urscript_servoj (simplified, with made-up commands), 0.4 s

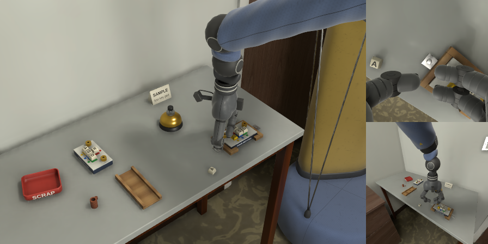R joints 94 13 125 125 57 -16 -19, 333 -627 47, -1 0 -100, -92 38 1, 17, tips 0 -21 158, 15 19 160, -15 19 160. Torso joints 811. Camera 1293 -825 919, -77 7 -64, 9 100 0
servoj([1.6449, 0.2302, 2.1732, 2.1787, 1.0001, -0.2710, -0.3388])
rq_move(227)
set_thumb([0.000, -0.021, 0.158])
set_index([0.015, 0.019, 0.160])
set_middle([-0.015, 0.019, 0.160])
set_torso([0.811])

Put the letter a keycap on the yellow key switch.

servoj([1.7009, 0.2401, 2.1980, 2.1342, 0.9243, -0.2165, 0.3638])
rq_move(226)
set_thumb([0.000, -0.021, 0.159])
set_index([0.015, 0.020, 0.160])
set_torso([0.809])
